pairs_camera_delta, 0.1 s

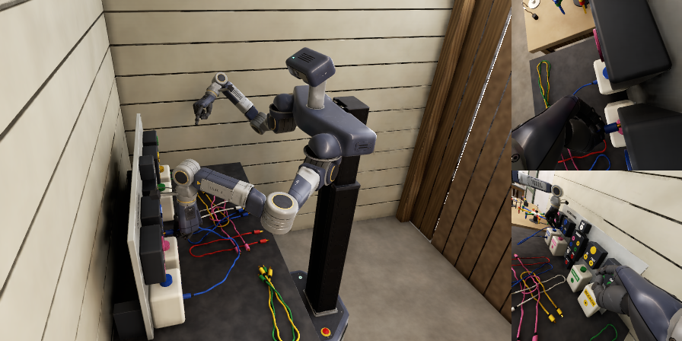R -248 -229 1725, -6 98 18, -59 11 -80, 0, tips 33 78 94, 29 110 121, 6 41 64, -10 38 59, -22 37 54. L -261 200 1194, -44 44 78, -42 -87 25, 1, tips 14 -37 124, 23 -53 126, 4 -54 126, -10 -40 64, -21 -39 57. Base. Camera 1014, 2 -86 -51

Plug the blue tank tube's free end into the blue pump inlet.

R: position x=+0 y=+0 z=+0 thumb thumb_x=+0 thumb_y=+0 thumb_z=+1 index index_x=+0 index_y=+0 index_z=+0 middle middle_x=+0 middle_y=+0 middle_z=+0 ring ring_x=+0 ring_y=+0 ring_z=+0 little little_x=+0 little_y=+0 little_z=+0 | L: position x=+0 y=+0 z=+0 grip=-1 thumb thumb_x=+6 thumb_y=-36 thumb_z=-18 index index_x=-4 index_y=+18 index_z=-8 middle middle_x=+1 middle_y=+17 middle_z=-10 ring ring_x=+0 ring_y=+0 ring_z=-3 little little_x=+1 little_y=+0 little_z=-3
